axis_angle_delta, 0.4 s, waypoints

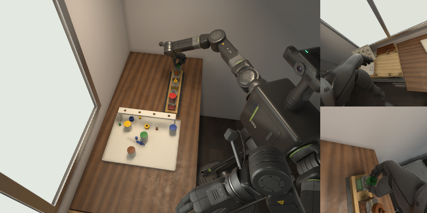R 161 -762 122, 0 2 -100, -91 -41 -1, 24, tips 15 26 124, 24 65 126, 6 66 125, -9 40 59, -21 40 53. L 479 234 560, 0 0 -100, -100 0 0, 96, tips 15 12 123, 21 -106 124, 4 -106 125, -13 -107 122, -28 -104 102. Base. Camera 618 339 1154, -17 -59 -79, -96 28 0

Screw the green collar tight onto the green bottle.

right position: 0.1 0.0 -0.1; rotation: 0.00 0.03 -1.00 26.7; gripper: 2.9; thumb: -0.1 -0.3 0.0; index: 0.0 0.3 0.0; middle: 0.1 0.3 0.0; ring: 0.0 0.0 0.1; little: 0.0 0.0 0.0
left position: 0.0 0.0 0.0; rotation: -0.53 0.85 0.06 0.1
base: 0.0 0.0 0.0
